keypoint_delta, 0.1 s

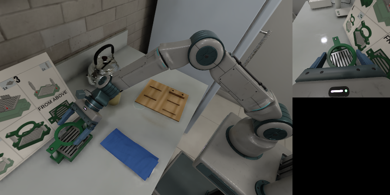R -196 559 301, -57 56 -61, -74 -2 67, 96. Camera 646, 12 73 67, 99 -16 0

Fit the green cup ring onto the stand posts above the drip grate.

R498502499496505508511507495
